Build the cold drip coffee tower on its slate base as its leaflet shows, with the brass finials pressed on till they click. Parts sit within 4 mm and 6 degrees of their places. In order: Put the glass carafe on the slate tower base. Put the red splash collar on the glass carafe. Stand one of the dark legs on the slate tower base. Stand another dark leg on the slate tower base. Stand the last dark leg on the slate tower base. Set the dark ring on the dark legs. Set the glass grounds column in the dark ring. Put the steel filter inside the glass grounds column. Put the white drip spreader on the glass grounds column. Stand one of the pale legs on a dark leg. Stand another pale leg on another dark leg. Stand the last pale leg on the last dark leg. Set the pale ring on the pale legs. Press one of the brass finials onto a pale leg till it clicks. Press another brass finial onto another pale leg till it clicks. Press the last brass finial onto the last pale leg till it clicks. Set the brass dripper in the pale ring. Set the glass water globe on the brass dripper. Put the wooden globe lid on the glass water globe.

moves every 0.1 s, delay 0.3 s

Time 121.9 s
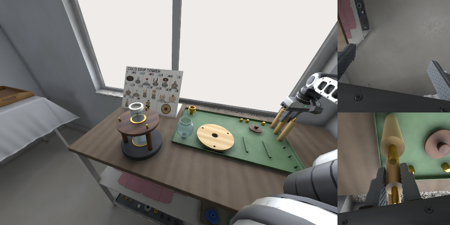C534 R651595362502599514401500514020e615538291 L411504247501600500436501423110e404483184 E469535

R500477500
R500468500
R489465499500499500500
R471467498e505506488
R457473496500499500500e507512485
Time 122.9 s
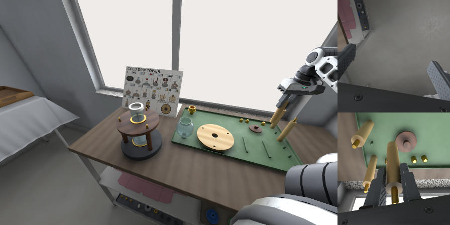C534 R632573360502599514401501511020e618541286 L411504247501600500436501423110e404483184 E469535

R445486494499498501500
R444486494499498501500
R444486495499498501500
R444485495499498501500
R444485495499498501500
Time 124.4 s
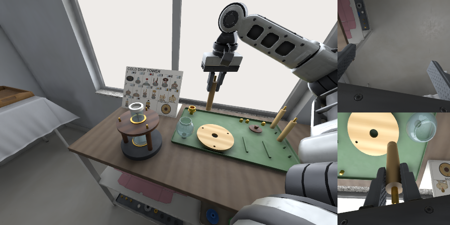C534 R544548352501599514400501502020e601525308 L411504247501600500436501423110e404483184 E469535

R447485495
R446485494500498501500e457477511
R446485495500498501500e456474506
R446485495e453477504
R446486495500498500500e451483502
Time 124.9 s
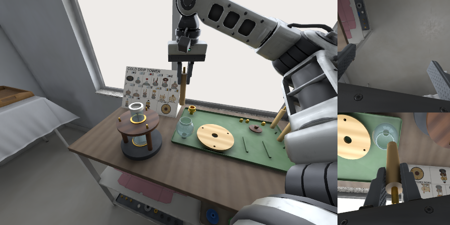C535 R514540349500599514400500499020e580513319 L411504247501600500436501423110e405483184 E469535

R446489495e449487500
R446491495500498501500e448490497
R445494494501498501500e447493493
R444497494501498500500e445496489
R445503495e445500486
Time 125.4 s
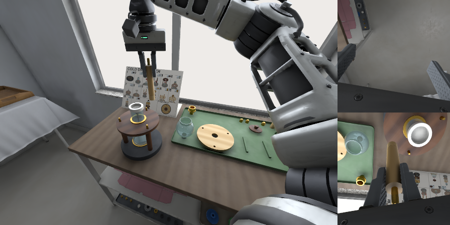C535 R485533346500599513400500496020e553503321 L411504247501600500436501423110e404483184 E469535

R448511496500498501500
R460521497
R479531499
R493533500
R499527501
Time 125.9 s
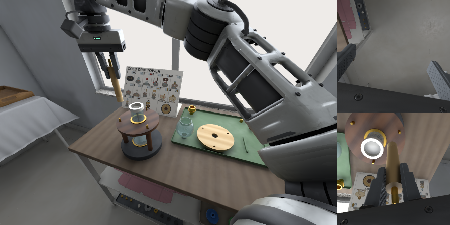C534 R456535343499599513400500492020e524502315 L411504247501600500436501423110e405483184 E469535

R500517500
hold
R501501500
hold
hold
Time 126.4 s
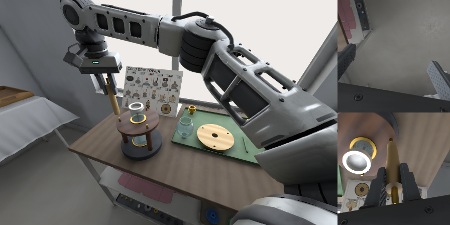C535 R452548343498599514400499492020e521508317 L411504247501600500436501423110e405483184 E469535

R500506500
R501511500
R501511500
R501508500
R500507500
R500506500e501499500
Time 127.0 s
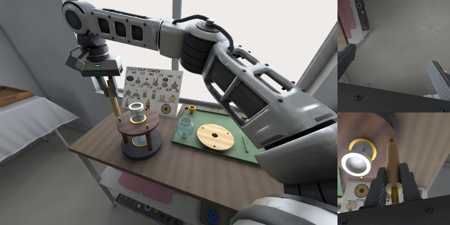C534 R452551343498599514400500492020e522510318 L411504247501600500436501423110e404483184 E469535

R500505500
R500503500
hold
hold
hold
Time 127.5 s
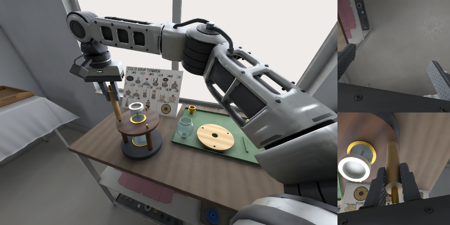C535 R452554343498599514400499492020e523510319 L411504247501600500436501423110e404483184 E469535

R500504500
R500509500
R500509500
R500505500500500500518
R500502500
hold
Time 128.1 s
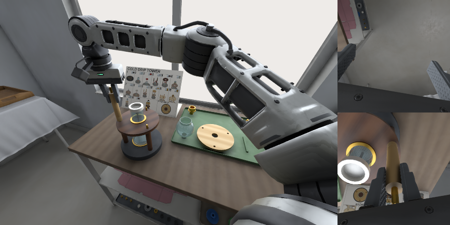C534 R452557343498599514400500492020e523512319 L411504247501600500436501423110e404483184 E469535

hold
R500498500
R500488500
R500475500
R500463499
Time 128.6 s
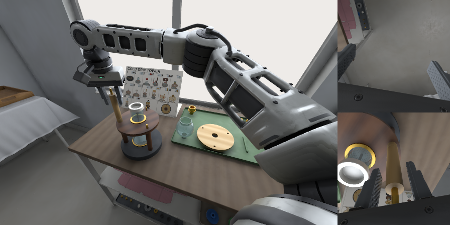C535 R452558343498599514400500492038e523512320 L411504247501600500436501423110e404483184 E469535

R502458499
R516464500
R532474500e529484504
R545489501e546490511
R551502500500501500504e553499514
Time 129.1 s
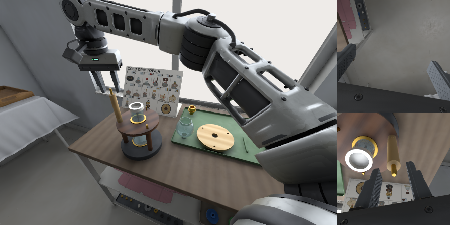C534 R453543343498599514400499492038e521507316 L411504247501600500436501423110e405483184 E469535

R553508500e555505512
R553510500e554507507
R553510500500500499500
R553510500
R553510500
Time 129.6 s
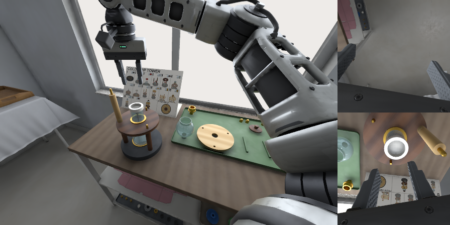C535 R476539343498599514400499493042e545504321 L411504247501600500436501423110e404483184 E469535

R553511500
R552511500
R552510500499501500500
R552510500e545517482
R553510500
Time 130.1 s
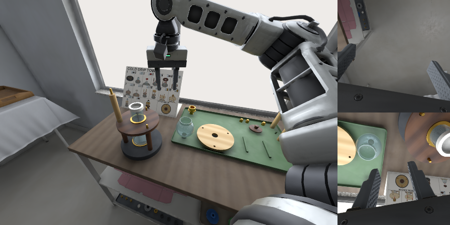C535 R505544343499599515400500493042e573510320 L411504247501600500436501423110e404483184 E469535

R552510500
R552510499
R552510500
R553510500500501499500
R553510500
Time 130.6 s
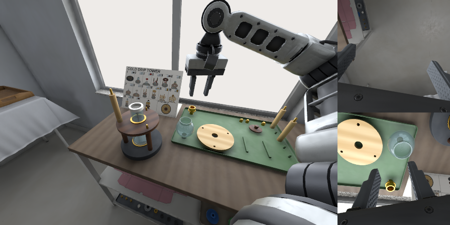C534 R534550343498599514400499494042e597521310 L411504247501600500436501423110e404483184 E469535

R552510500
R552510500
R552510500
R552510500
R552510500
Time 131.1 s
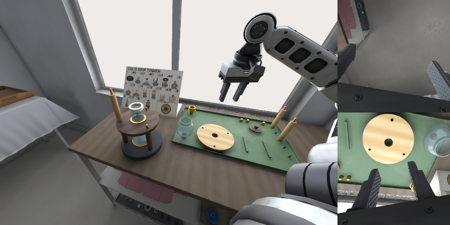C535 R562555343499599514400499494042e613535295 L411504247501600500436501423110e404483184 E469535

R553510500500501500500
R553510500e508507476
R552510500e508497476
R552510500e508491475
R552510500e507485477
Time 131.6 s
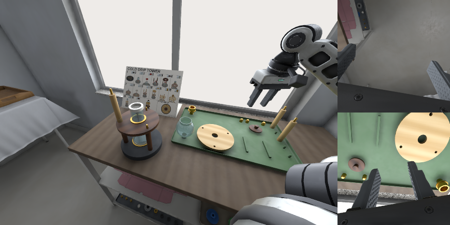C535 R591561342498599514400499495042e620544280 L411504247501600500436501423110e404483184 E469535

R552510500500501499500e505483483
R552509500e503486489
R551509501e501492495
R547509501
R541509501
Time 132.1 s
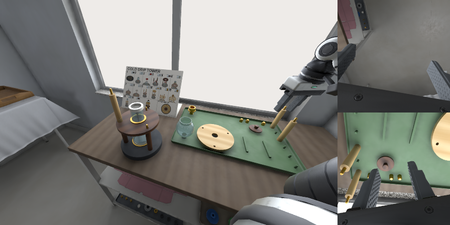C534 R620566342499599513400499495042e623539268 L411504247501600500436501423110e404483184 E469535

R533507501
R524505501
R512502501
hold
hold
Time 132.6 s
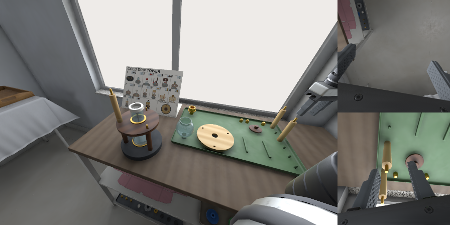C535 R644571342499599513400499496042e623536268 L411504247501600500436501423110e404483184 E469535

hold
hold
R500510507
R500521513
R500528515
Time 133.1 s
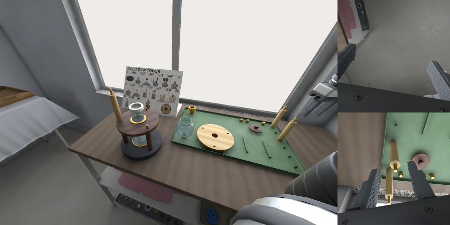C535 R647571342499599514400500496042e623536269 L411504247501600500436501423110e404483184 E469535

R500531512
R500531508
R500530506
R500525504
R500519502
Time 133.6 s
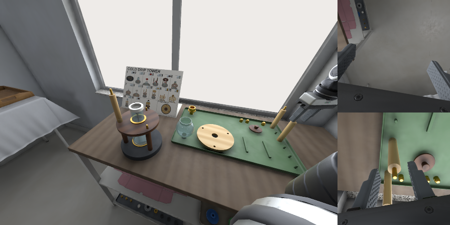C535 R647584348499599513400500496042e622537273 L411504247501600500436501423110e404483184 E469535

R500512501
R499507501
hold
hold
R500500500500500500467
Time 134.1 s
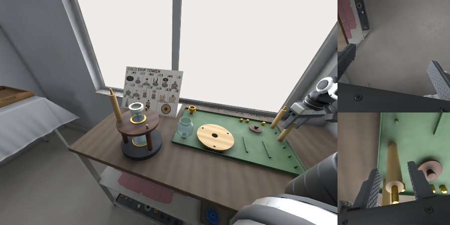C535 R647595349499599514400500496042e622538275 L411504247501600500436501423110e404483184 E469535

hold
hold
hold
R500498500
R500491500
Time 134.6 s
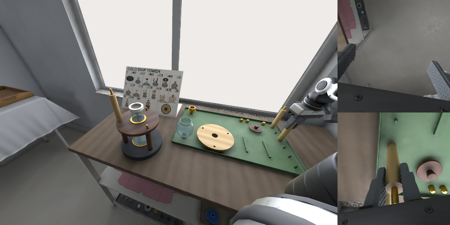C534 R647596350499599514400500496020e622538275 L411504247501600500436501423110e404483184 E469535

R500483500
R500472500
R497465500e499500500
R482467501500497500500
R464472503500494500500
R453480504500493500500
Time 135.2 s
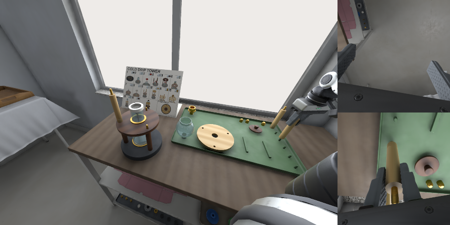C535 R647588350499599514400500496020e622537275 L411504247501600500436501423110e404483184 E469535

R449486504500493500500
R448489504500493501500
R447489505500492501500
R447489505500492501500
R447489505499493500500
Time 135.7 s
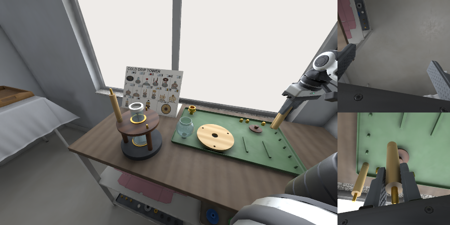C534 R628574351499599514401501486020e622537274 L411504247501600500436501423110e405483184 E469535

R447489504499493500500
R447489504500492501500
R448489504500492501500
R448489504500493500500
R447489505500493500500
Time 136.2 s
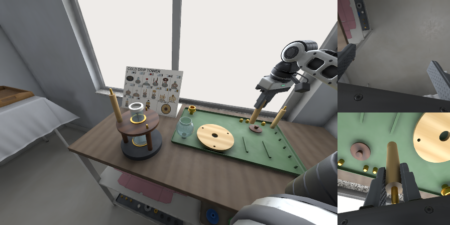C535 R600568354497599513404501473020e620536280 L411504247501600500436501423110e405483184 E469535

R447489505500493501500
R448489505500492501500
R448489504500492500500
R448489504500493500500e474493530
R448489504500493500500e471490529
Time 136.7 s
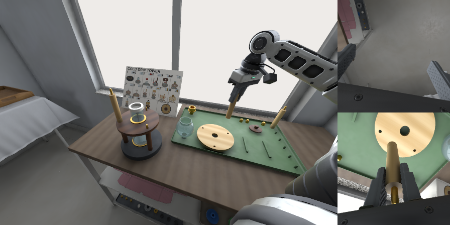C535 R571562356494599513409500460020e613535295 L411504247501600500436501423110e405483184 E469535

R448488504500493501500
R448488504500492501500
R448489505500492500500
R448489505501493500500
R447489504501493500500
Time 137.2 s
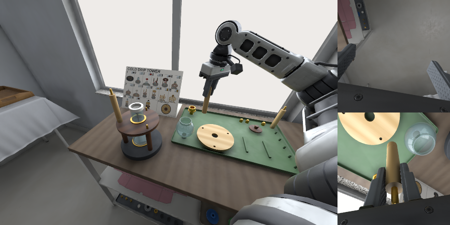C535 R542556359493599511415500447020e598531311 L411504247501600500436501423110e404483184 E469535

R448489504500493501500
R448489504500493501500
R448489504501492500500
R448491504501492500500e453486507
R449493504500493500500
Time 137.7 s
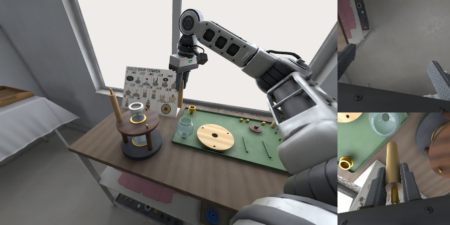C535 R514550361491599510423500436020e576527324 L411504247501600500436501423110e405483184 E469535

R455497504500494501500
R461503504501495501500
R471506503501496500500
R481505502
R490503501500499500500
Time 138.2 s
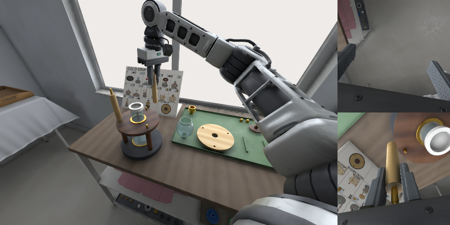C534 R486546363490599509433500426020e550521327 L411504247501600500436501423110e405483184 E469535

hold
hold
hold
R501506500500500501500
R501512500
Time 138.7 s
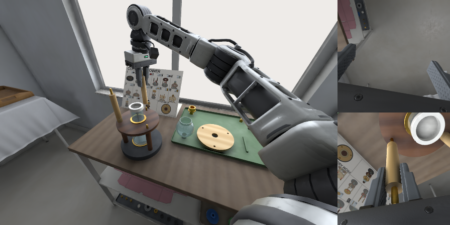C535 R477548364490599509436500423020e541520327 L411504247501600500436501423110e405483184 E469535

R501512500
R500509500
R500507500
R500506500
R500505500
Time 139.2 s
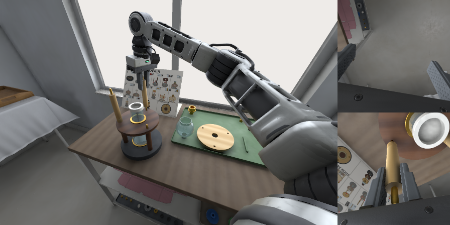C535 R477552364489599509436500423020e543523327 L411504247501600500436501423110e404483184 E469535

R500503500
hold
hold
R500505500
R500510500
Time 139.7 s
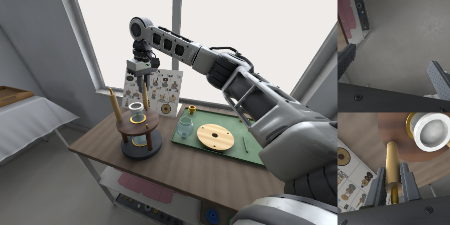C535 R477555364489599509436500423020e543525328 L411504247501600500436501423110e405483184 E469535

R500509500
R500505500500500501517
hold
hold
hold
